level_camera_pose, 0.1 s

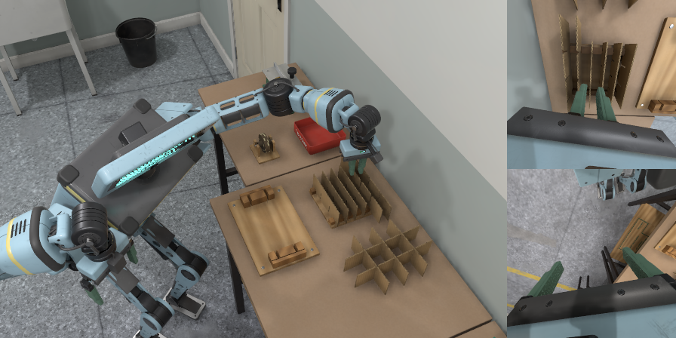R -359 990 573, 0 100 0, 51 0 86, 110. L 270 1164 1039, 0 100 0, -98 0 -19, 18. Base. Camera 1323, -3 74 67, 100 4 0
R410748393500600500551500586110 L568791510500600500402500481018 B500500500

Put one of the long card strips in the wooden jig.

L573796513500600500405500468019
